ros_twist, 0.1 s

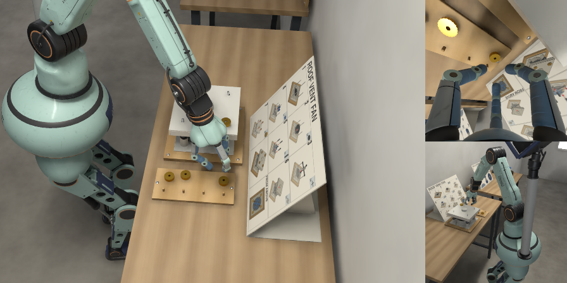R 352 -389 93, 24 -25 -94, 95 -15 28, 39, tips 0 -27 147, 24 13 146, -23 14 146. Base. Camera 160 -1111 1071, 15 62 -77, 98 -22 1

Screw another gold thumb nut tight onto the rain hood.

twist: {linear: {x: 0.008, y: -0.004, z: -0.011}, angular: {x: 0.10, y: 0.09, z: 0.01}}
gripper: {position: 0.039}
thumb: {thumb_x: 0.000, thumb_y: 0.000, thumb_z: 0.000}
index: {index_x: 0.000, index_y: 0.000, index_z: 0.000}
middle: {middle_x: 0.000, middle_y: 0.000, middle_z: 0.000}
cmd_vel: {linear: {x: 0.000, y: 0.000}, angular: {z: 0.00}}
